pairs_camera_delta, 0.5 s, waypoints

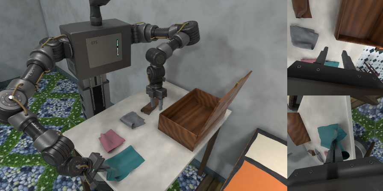R -170 333 844, 48 35 80, -52 85 -6, 3. L 73 61 1032, 6 87 49, 72 30 -63, 45. Base. Camera 822, 4 -82 -57

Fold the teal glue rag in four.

R: position x=+28 y=-36 z=+6 rotation rx=-12.1 ry=-7.5 rz=+9.8 grip=-3 | L: position x=+0 y=+0 z=+0 | base forward=+0 left=+0 turn_left=+0.0
